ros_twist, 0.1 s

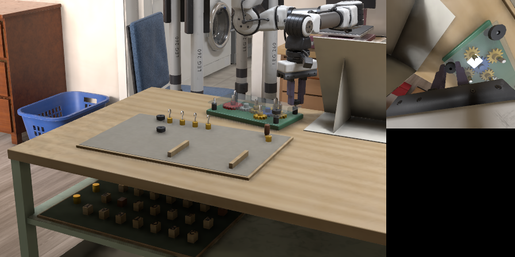R 714 -67 61, 1 0 -100, 7 -100 0, 23. Base. Camera 2339 -992 604, -89 33 -32, 35 94 -1

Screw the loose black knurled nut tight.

twist: {linear: {x: 0.000, y: 0.000, z: 0.000}, angular: {x: -0.01, y: 0.00, z: -0.04}}
gripper: {position: 0.038}
cmd_vel: {linear: {x: 0.000, y: 0.000}, angular: {z: 0.00}}
